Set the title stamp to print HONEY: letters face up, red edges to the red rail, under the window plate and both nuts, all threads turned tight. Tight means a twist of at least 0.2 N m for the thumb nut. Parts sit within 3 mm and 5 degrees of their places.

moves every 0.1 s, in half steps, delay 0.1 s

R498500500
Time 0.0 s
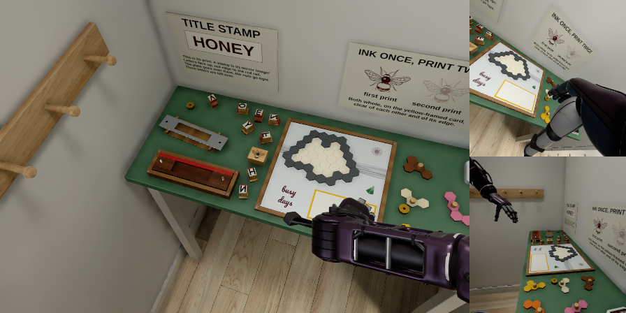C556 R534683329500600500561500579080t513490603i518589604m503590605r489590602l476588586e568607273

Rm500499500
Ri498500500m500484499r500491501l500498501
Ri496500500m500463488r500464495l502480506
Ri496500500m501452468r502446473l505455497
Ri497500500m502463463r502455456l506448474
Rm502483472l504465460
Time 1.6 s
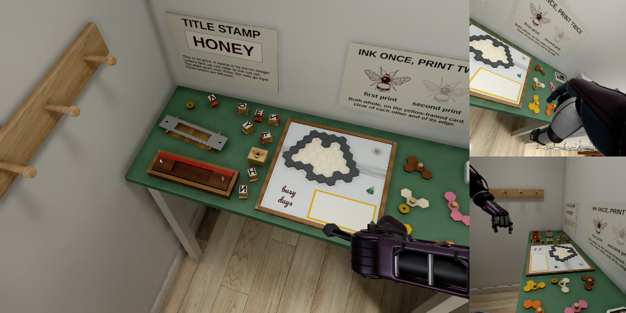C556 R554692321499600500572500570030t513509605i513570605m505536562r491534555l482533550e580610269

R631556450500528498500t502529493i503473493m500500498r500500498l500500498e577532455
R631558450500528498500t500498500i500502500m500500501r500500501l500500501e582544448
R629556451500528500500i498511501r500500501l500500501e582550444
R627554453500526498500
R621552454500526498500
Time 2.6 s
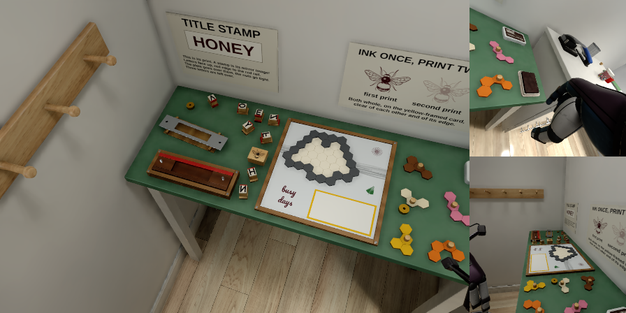C556 R606714302500600500592500539030t513510605i513569605m505536563r491534555l482533550e612630245

hold
hold
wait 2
R496498500
R494498501
hold
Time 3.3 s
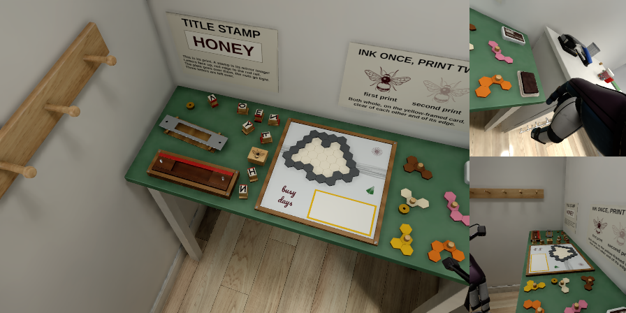C556 R606714302500600500592500539030t513509605i513569605m505536563r491534555l482533550e612630245

hold
hold
B500501501
B502506506
B506515515
B511525526
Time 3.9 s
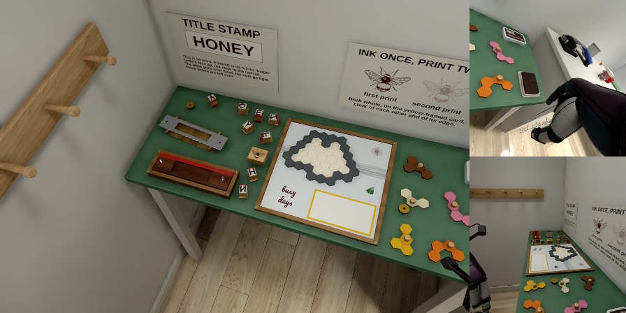C556 R605714303500600501592500540030t513509605i513569605m505536563r491534555l482533550e612630246

B514535536
B517544545
B519551552
B521557557
B522562563
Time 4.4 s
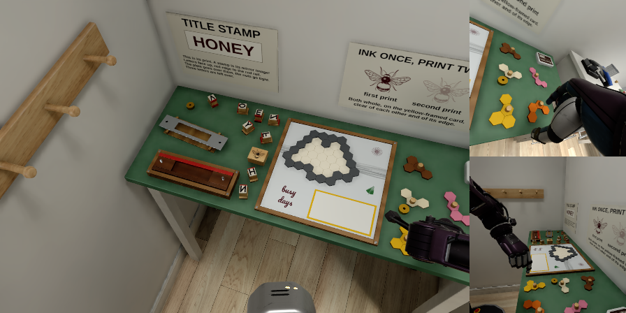C556 R583714334500600500585500552030t513509605i513569605m505536563r491534555l482533550e597630279

B523564565
B523566567
R498498498 B523565566
B523563564
B521558559
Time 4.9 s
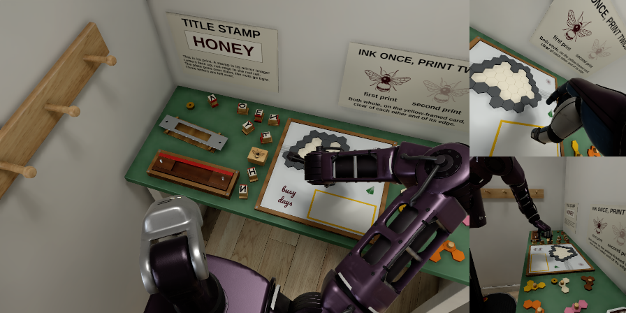C556 R536714379500600500571500571030t513509605i513569605m505536563r491534555l482533550e563630329

B519552553
B517545546
B514536537
B511527528
B507517518
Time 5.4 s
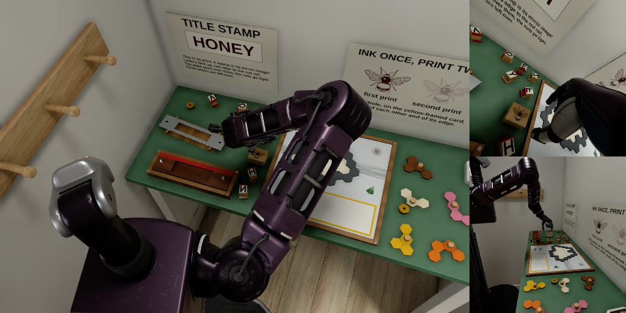C556 R492714406500600500556500583030t513509605i513569605m505536563r491534555l482533550e529630361

B503508508
hold
hold
hold
hold
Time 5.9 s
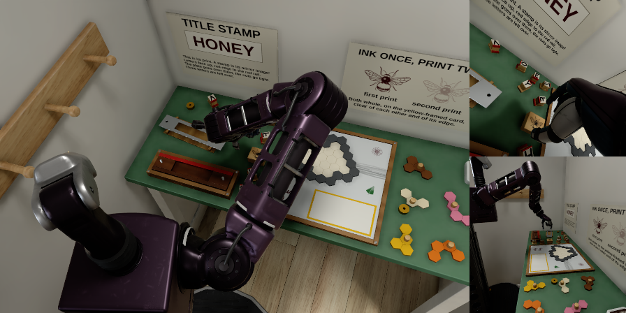C556 R485714409500600500554500584030t513509605i513569605m505536563r491534555l482533550e522630366

hold
hold
hold
R500504518500506500500
R501510541500516500500
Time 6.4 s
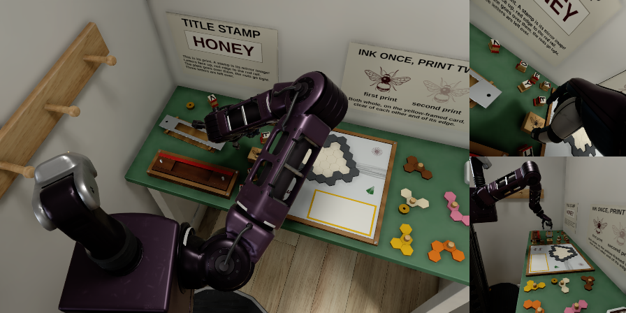C556 R485714410500600500554500584030t513509605i513569605m505536563r491534555l482533550e522630366

R504522579500528500500
R506530605500538500500e445540550
R509544617500542500500e432554557
R507552607500538500500e429564553
R504556570503526499500e451564538
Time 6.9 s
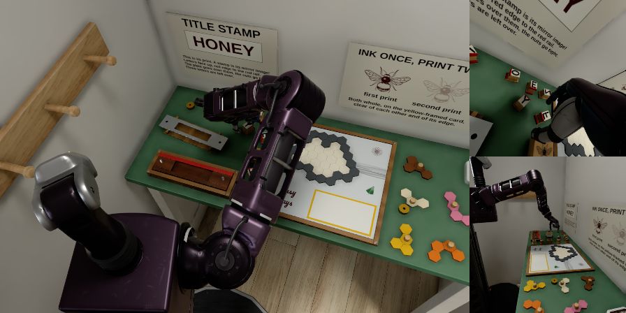C556 R486720429500600499572501569030t513509605i513569605m505536563r491534555l482533550e512638375

R502550530e477556522
R500530504503504499500
R498512499
hold
R498500499
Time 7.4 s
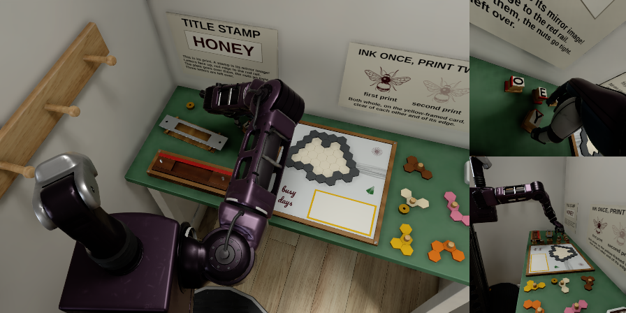C556 R487729438500600500580500560030t513509605i513569605m505536563r491534555l482533550e506648381

hold
R499508497t500505500i500495500
R496522498500498500500
R496532498t500505500i500495500
R496532498t500504500i500495500e505538503
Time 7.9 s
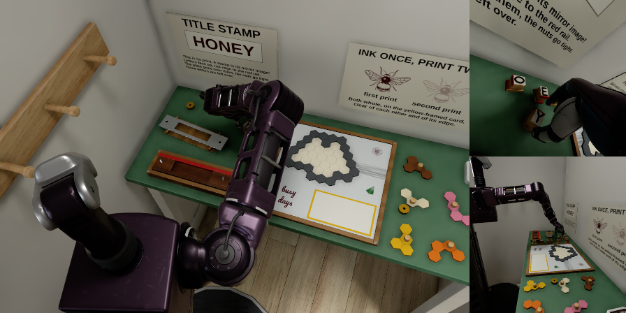C556 R487731438500600500580500561025t513512605i513565605m505536563r491534555l482533550e506650381

R496524498t500504500i500495500e510530498
R499512497t500504500i500495500e507520499
Rt500505500i500495500
Rt500505500i500495500
Rt500505500i500495500
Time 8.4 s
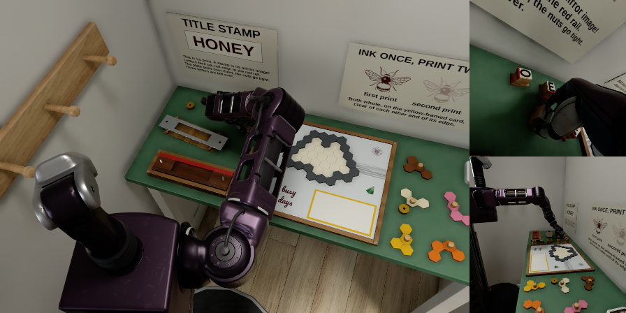C556 R487737438500600500579500561016t513518605i513559605m505536563r491534555l482533550e507655381

R498500499t500505500i500495500
Rt500503499i500496499
Rt500506498i501494498m500500498r500500498l501500498
Rm500500497
R498496499t500508498i501492498r500500497
R498476499m500500497l500500498
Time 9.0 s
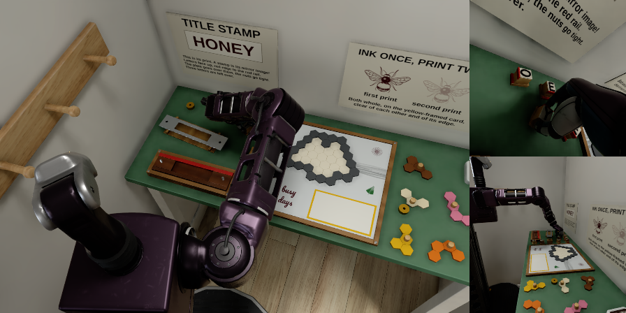C556 R487737438500600500579500561012t513521604i513556605m505536561r492534554l482533549e507655381

R496456498m500500497r500500498l500500498
R497444496
R496444495t501508499m500500498r500500498l500501498
R487448491500496500500
R472454481500492500500e498464495
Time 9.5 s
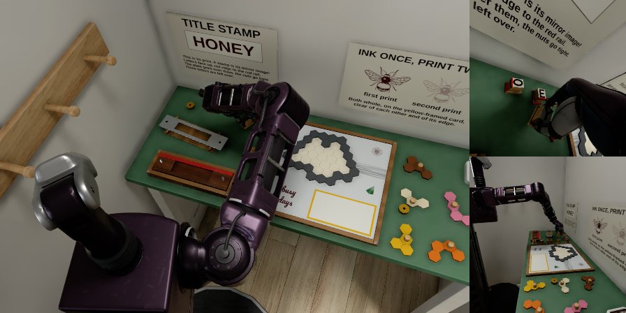C556 R487726438500600500579500561012t513521604i513555605m505536557r492534551l482534546e509650380

R435470459500482500500e488466498
R404488438500474500500m500501499r500501499e475476505
R383498425500468500500e451470511
R376502422499466502500e437466512
R375502419499464502500e428472512
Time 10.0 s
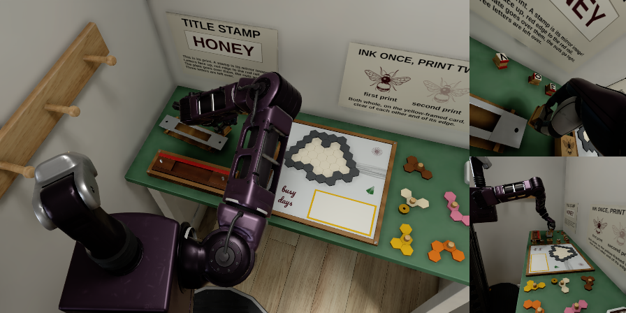C556 R468722426500600501566500575012t513521605i513555605m506537556r492534550l482534545e504642380

R375502419499464502500
R382500423499466502500
R390500429499470502500
R414500444499476502500e441498505
R441500462499484502500e448492500
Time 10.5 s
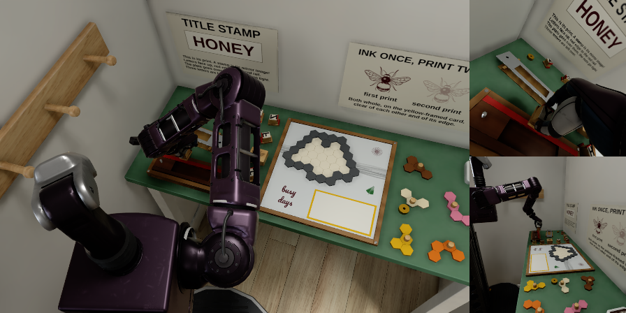C556 R440722408499600500543500590012t513521605i513555605m506537556r492534550l482534545e487639383

R470500480e470488498
hold
R499500497
hold
hold
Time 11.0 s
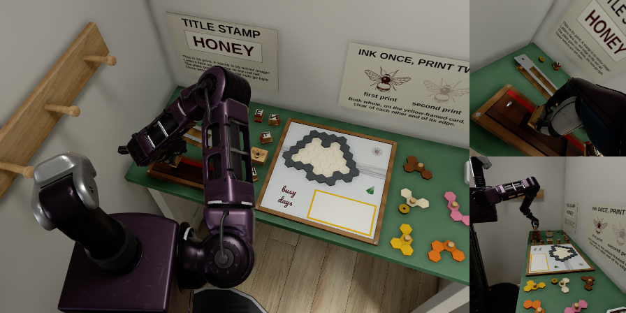C556 R434722404498600500539501592012t513521605i513555605m506537556r492534550l482534545e480638383

R499514502490500502500
R501526503481500506500
R502532505478500507500
R503528504483500507500
R501522503
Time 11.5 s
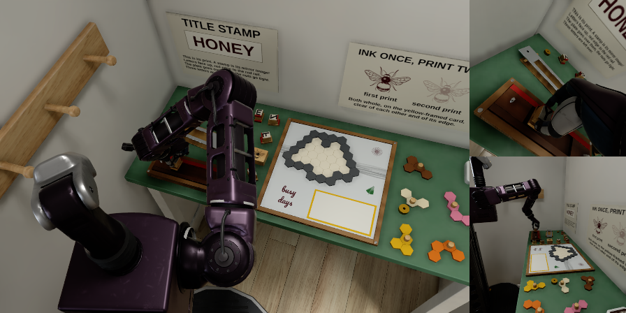C556 R434727405495599489538513591012t513521605i513555605m506537556r492534550l482534545e483641384

R500516500
R499510502
R498506504501500503500
R497504501506500501500
R495506497513500498500
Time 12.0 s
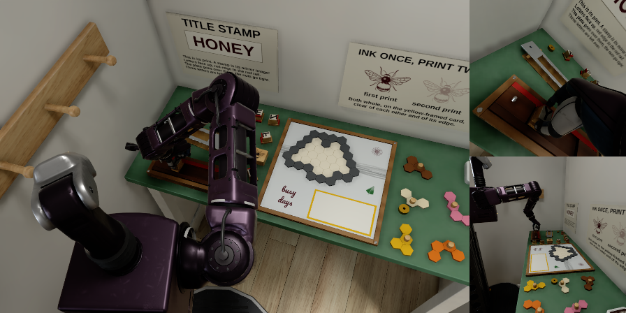C556 R434730406492599486538515591012t513521605i513555605m506537556r492534550l482534545e484644384

R492506494520500492500
R490506493520500492500e462500500
R494504495514500494500
hold
R499500497
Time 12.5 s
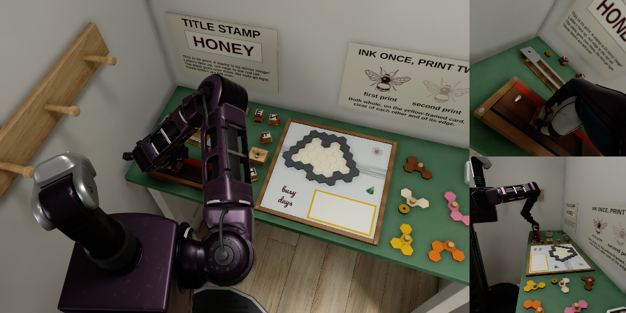C556 R433732405497600499538502592012t513521605i513555605m506537556r492534550l482534545e478645385

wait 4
R501502498
hold
hold
hold
R499502497501500503500t500504499i500497499
R499502497503500504500t499500500i500499500
R501500498t500498500i500502500
R501496498t500495500i500504500
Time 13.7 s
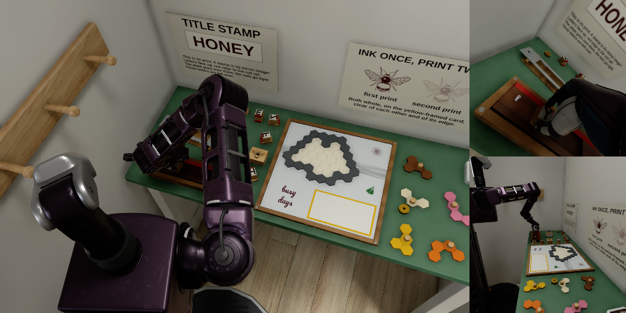C556 R434732405496600500538501592013t513521605i512556605m506537556r492534550l482534545e479645385

R498478499t500490500i500511500m500500502r500500501l500500501
R498460499t500489500i500512500m500499503r500499502l500500502
R499452497t500493500m500500505r500498503l500500503
R505456503i500504500m500500504
R527470518498500499500m500500503r500500502
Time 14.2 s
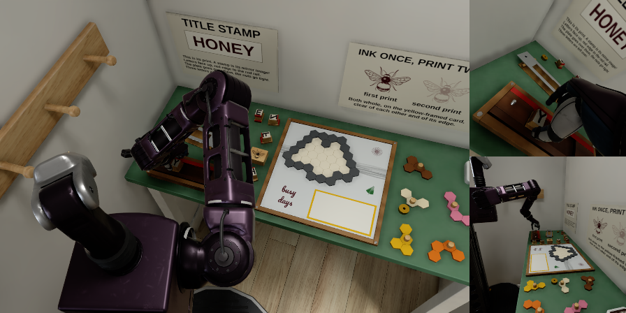C556 R434726405495600501538501592030t513510605i512568605m506537559r492533552l482534547e481641384

R554482539497498496500m500500502l500500501e548480491
R583492561497498494500r500500501
R603496574497496492500r500500502e585506488
R613498582498496490500l500500501e593518486
R613500582498496490500r500501502l501499502e590528484
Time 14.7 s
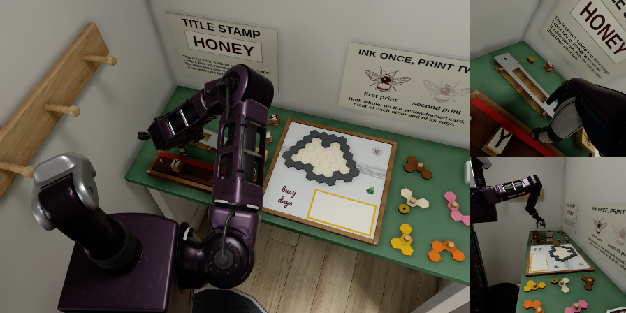C556 R448722416499600498537502593031t513509605i512569605m506537562r492533554l482534548e494638381

R613500582498496490500r500501501e582536482
R613498582499496488500e575542481
R613498582499496488500e564546481
R612500579499498488500e545544487
R605512575498498490500e528534490
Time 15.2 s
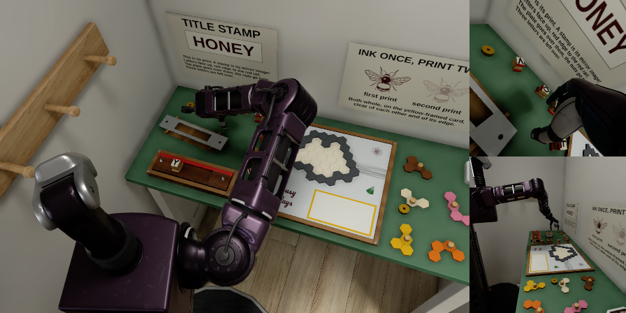C556 R477722436508600496534501594031t513509605i512569605m506537562r492534556l482533550e513646377

R592524566500498491500
R560536545
R526542520502498496500
R504530505
hold
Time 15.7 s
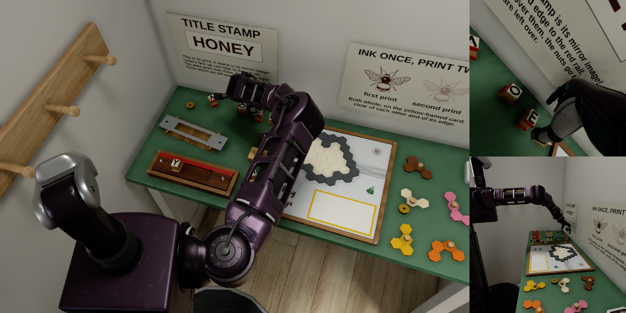C556 R496727449513599495533500594031t513509605i512569605m506537562r492534556l482533550e516655377

hold
hold
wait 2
R494496499
hold
hold
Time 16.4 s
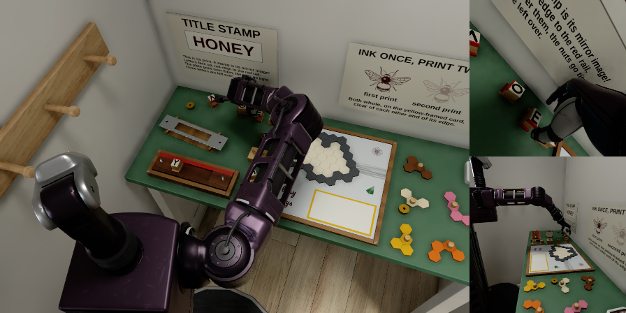C556 R496730450514599496532500595031t513509605i512569605m506537562r492534556l482533550e516656377

hold
R499514497500498500500t500504500i500495500
R500528496500496500500e508530497
R500536496t500505500i500495500
R499530497t500504500i500495500
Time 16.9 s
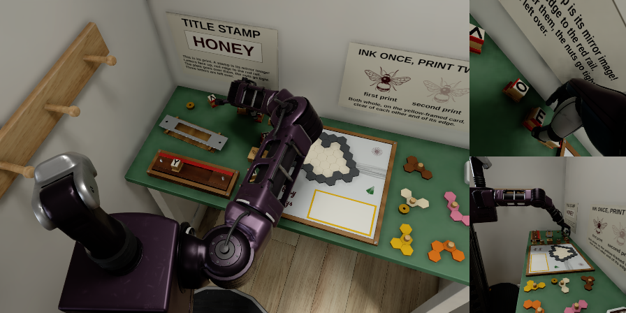C556 R496733449513599496531500595026t513512605i512565605m506537562r492534556l482533550e516658377

R498518499t500504500i500495500
Rt500505500i500494500
Rt500505500i500494500
Rt500505500i500494500
Rt500505500i500494500
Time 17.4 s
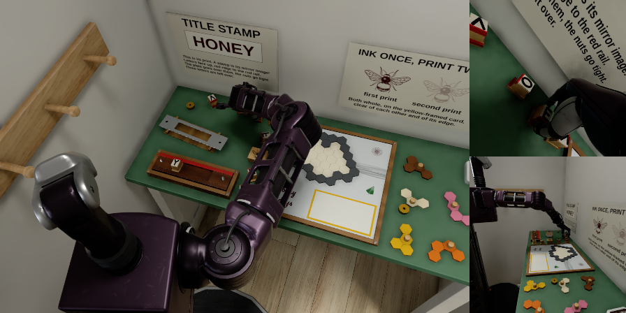C556 R496737449513599496530500595016t513519605i513558606m506537562r492534556l482533550e516662377

Rt500506500i501494500
Rt500504499i501496499l500500499
Rt500507498i501493498m500500498r500500498l500500498
Rm500500497
Rt501509498i501491498r500500497l500500498
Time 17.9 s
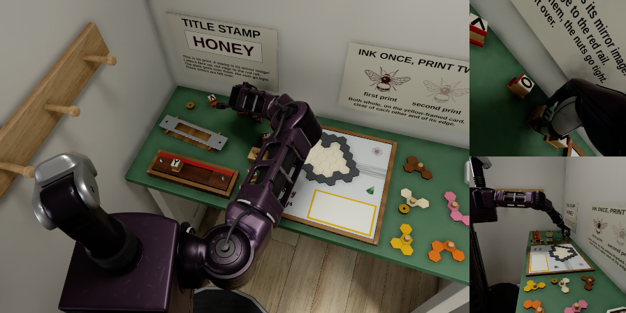C556 R496736449513599496531500595013t513520605i513555606m506537561r492534555l482533549e516662377

R498496499m500500497l500500498
R498478499
R498458499m500500497r500500498l500500498
R497444496
R497442496500498500500
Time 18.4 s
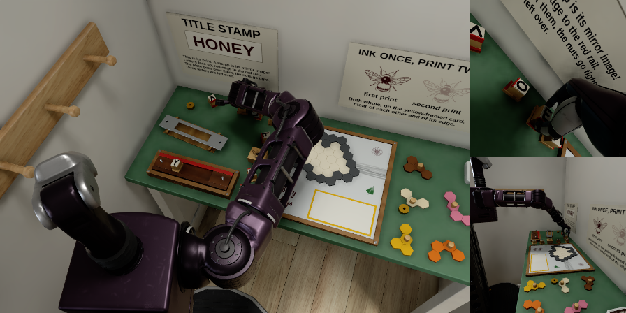C556 R496733450513599496531500595012t513520605i513555606m506537558r492534552l482533547e516660377

R492448494500492500500r500501498l500501499
R486454488500480500500
R471472474500458500500e529474479
R457486462500434500500e536478474
R448496453500420500500
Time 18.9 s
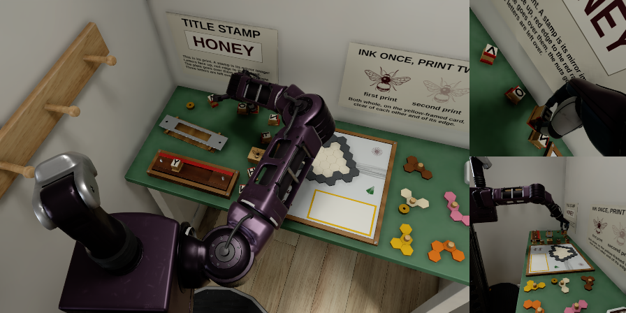C556 R493722446514599499512499599012t513520605i513555606m506537556r492535550l482534545e521653374

R445498451499414502500
R443500450499412502500
R443500450499412502500
R441500449499412502500e515502488
R443500450499412502500e515514490
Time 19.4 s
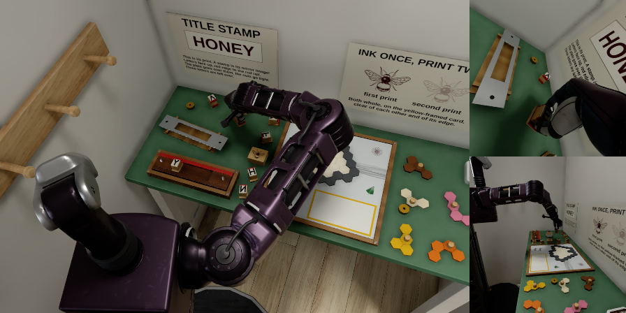C556 R480721435511599508443500582012t513520605i513555606m506537556r492535550l482534545e529651368

R445500451499412502500
R445500451499412502500
R443500450499412502500
R443500450499412502500
R443500450499412502500
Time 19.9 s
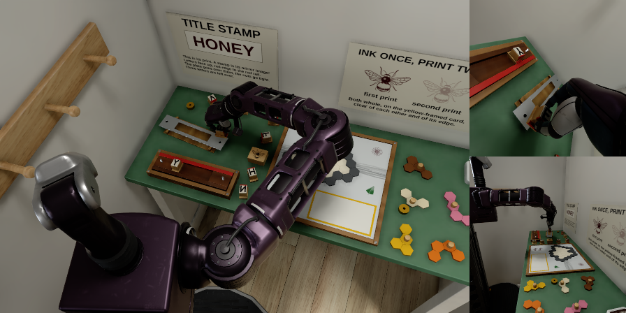C556 R466722424503599513403500524012t513520605i513555606m506537556r492535550l482534545e530657367

R442500452497412501500e459528531
R442500452497410501500e450520535
R442500452497410501500e443518536
R445500451500412500500e438506537
R444498452500414500500e428498539
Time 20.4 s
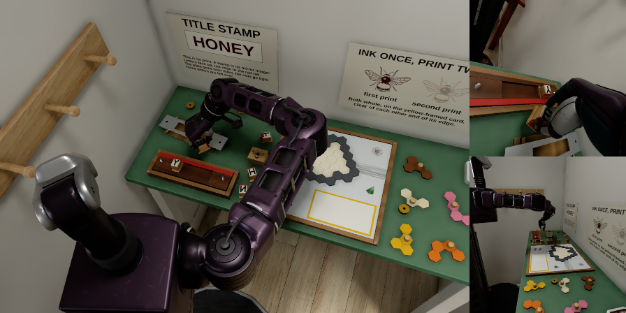C556 R452722412493599510413499451012t513520605i513555606m506537556r492535550l482534545e521665374

R445500453500418500500e421486540
R448500457498424499500e419472534
R460500468498440499500e430466526
R473498479500460500500
R486498488500480500500
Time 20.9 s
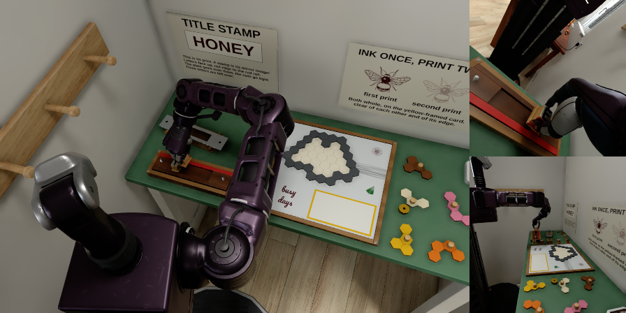C556 R441722403489599504457499410012t513520605i513555606m506537556r492535550l482534545e503660383

R495500493501492498500
hold
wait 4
R499500497
hold
R499500497
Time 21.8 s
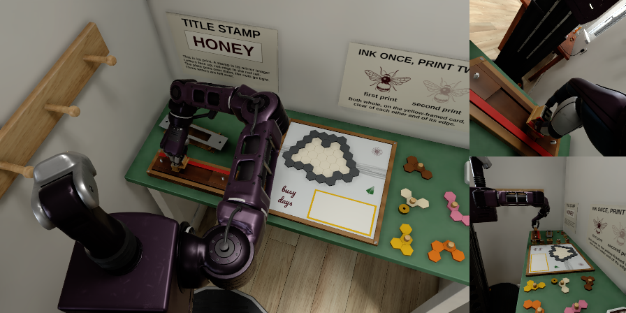C556 R440722402489599504462499407012t513520605i513555606m506537556r492535550l482534545e500660383

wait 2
R499514497510500503500
R500528496518498505500
R500532491519498503500
R499526493516498499500
R497520494510500498500e499490502
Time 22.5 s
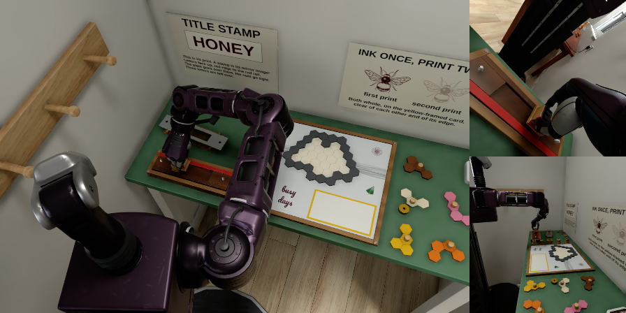C556 R440725402487599511463505407012t513520605i513555606m506537556r492535550l482534545e503661383

R496516495e496492503
R496510495502500501500e499496502
R496506495501500503500
R496504498495500504500
R495506502487500507500
